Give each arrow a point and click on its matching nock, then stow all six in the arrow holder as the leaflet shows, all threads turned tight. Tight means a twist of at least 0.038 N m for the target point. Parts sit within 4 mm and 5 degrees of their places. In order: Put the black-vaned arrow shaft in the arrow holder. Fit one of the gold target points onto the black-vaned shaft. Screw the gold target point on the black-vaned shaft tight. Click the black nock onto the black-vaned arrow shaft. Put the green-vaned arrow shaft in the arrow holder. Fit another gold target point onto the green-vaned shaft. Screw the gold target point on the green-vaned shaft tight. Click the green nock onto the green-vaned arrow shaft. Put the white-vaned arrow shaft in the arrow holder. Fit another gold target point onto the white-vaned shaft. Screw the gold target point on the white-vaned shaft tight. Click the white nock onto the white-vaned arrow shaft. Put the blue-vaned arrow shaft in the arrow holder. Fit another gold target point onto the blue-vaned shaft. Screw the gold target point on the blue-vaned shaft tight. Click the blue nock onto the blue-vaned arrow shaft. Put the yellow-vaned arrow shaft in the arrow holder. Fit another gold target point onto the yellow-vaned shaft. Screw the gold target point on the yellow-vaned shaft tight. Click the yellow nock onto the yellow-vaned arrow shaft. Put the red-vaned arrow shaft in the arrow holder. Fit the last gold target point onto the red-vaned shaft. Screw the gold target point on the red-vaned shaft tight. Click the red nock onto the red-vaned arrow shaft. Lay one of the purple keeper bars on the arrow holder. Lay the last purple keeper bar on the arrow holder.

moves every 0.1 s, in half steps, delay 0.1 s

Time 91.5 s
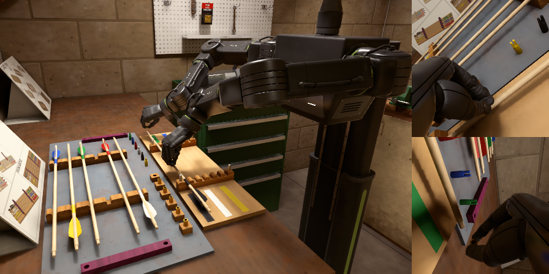C522 R442599530463576554411487457001t513529605i513548605m505537558r492535551l482534546e509531575 L476601452499600500590501543000t512463605i520457605m505455605r492465551l482466546e531531399

R498512488
R497514486 L504528497
R498512488
R499508492
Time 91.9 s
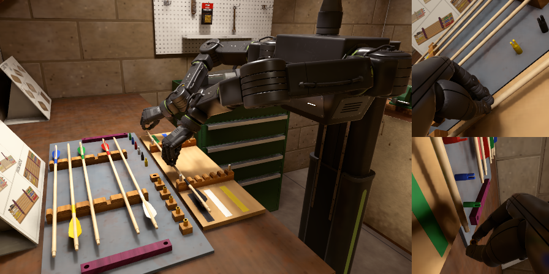C522 R442601529463576554411487457001t513529605i513548605m505537558r492535551l482534546e508531574 L476601452499600500590501543000t512463605i520457605m505455605r492465551l482466546e531531399

hold
hold
R500500498
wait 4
R496502499
hold
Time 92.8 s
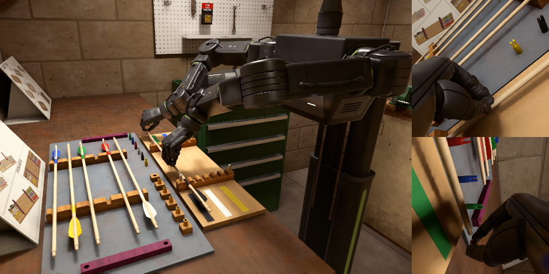C522 R442602528463576554411487457001t513529605i513548605m505537558r492535551l482534546e507532573 L477601452499600500590501543000t512463605i520457605m505455605r492465551l482466546e531531399

hold
hold
R501480504 L502516500
R503458506495500497500 L504504497e503512493
